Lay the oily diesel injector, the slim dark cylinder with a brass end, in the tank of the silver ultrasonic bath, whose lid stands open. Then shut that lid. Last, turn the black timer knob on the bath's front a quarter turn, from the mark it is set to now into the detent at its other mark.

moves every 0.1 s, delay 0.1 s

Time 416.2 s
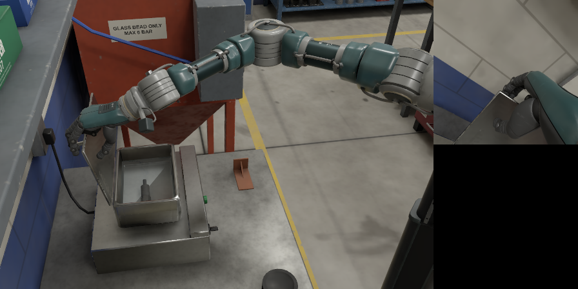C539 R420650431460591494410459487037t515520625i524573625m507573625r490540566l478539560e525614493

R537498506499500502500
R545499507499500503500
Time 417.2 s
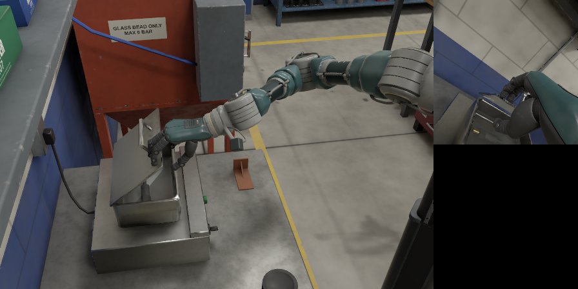C539 R463666438450586492415449488038t515520625i524573625m506573625r490540566l478539560e555646513

R520537502500499503500e527522501
R514532501e521518499
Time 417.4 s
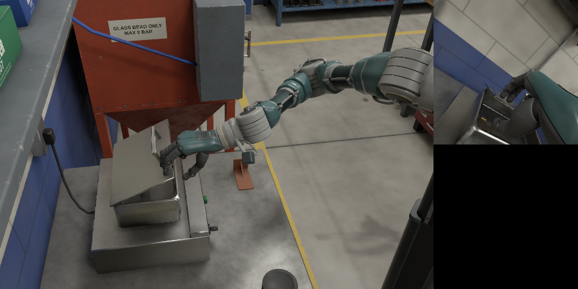C539 R468675439448585493416447488037t515520625i523573625m506573625r490540566l478539560e562651513

R509525500500500501500i501500500m501500500e515514497
R506520500499500501500e512512496
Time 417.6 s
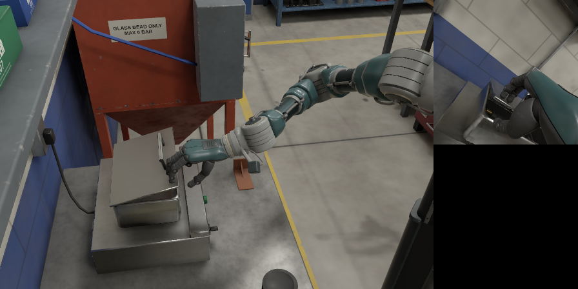C539 R471681439447584492417446487037t515520625i523573625m506573625r490540566l478539560e567655513

R504517500499500501500e509510497
R503515500500500501500e507509497
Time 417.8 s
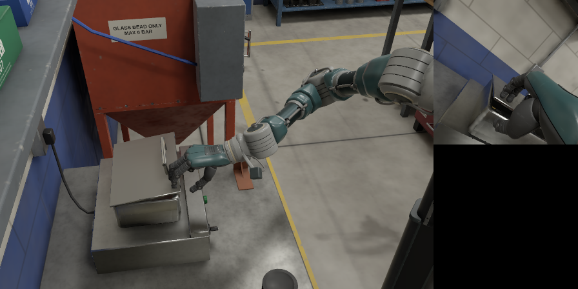C539 R471685439446584492417445488037t515520625i524573625m507573625r490540566l478539560e570658512

R502513499500500501500m500501501e505508496
R502511499500500501500e505506496
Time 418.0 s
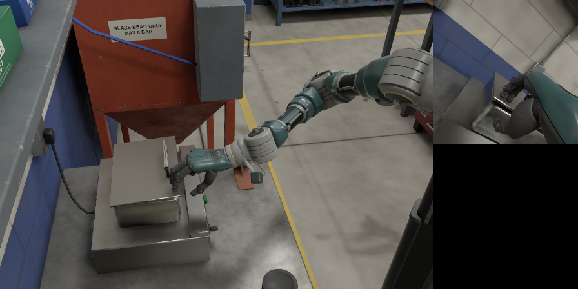C539 R472688439445583492418444488037t515520625i524573625m507573625r490540566l478539560e571660512

R502507499
Rm499500500
